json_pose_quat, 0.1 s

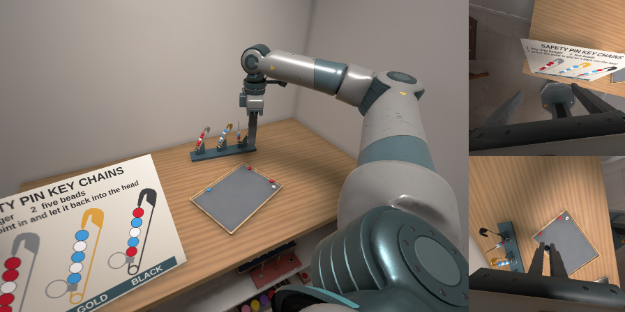R 504 -585 990, -1 1 -100, -66 75 1, 14. L 514 94 1171, 0 0 -100, 0 -100 0, 128. Base. Head -48 37. Camera 113 -66 1402, 54 -59 -60, -74 -67 0
{"right": {"position": [0.504, -0.585, 0.990], "rotation": [0.001, 0.351, -0.936, -0.006], "gripper": 0.014}, "left": {"position": [0.514, 0.094, 1.171], "rotation": [0.001, -1.000, -0.001, 0.001], "gripper": 0.128}, "base": [0.000, 0.000, 0.000], "head": [-0.831, 0.643]}

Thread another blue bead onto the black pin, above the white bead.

{"right": {"position": [0.557, -0.621, 1.012], "rotation": [0.000, 0.412, -0.911, -0.003], "gripper": 0.011}, "left": {"position": [0.514, 0.094, 1.172], "rotation": [0.000, -1.000, -0.001, 0.001]}}
